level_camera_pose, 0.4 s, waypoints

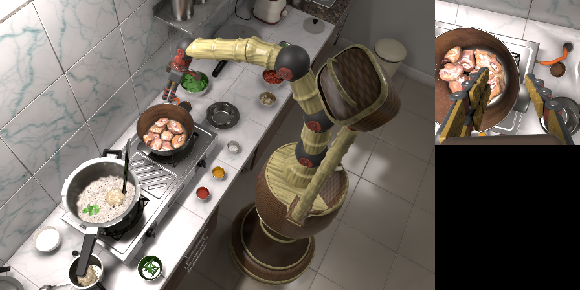R -145 1262 1025, -28 96 3, 28 5 96, 54. Base. Camera 1618, 4 85 52, 100 -4 0
R464816506472596503528505596054 B500500500

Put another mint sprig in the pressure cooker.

R493828535476597506538504593054
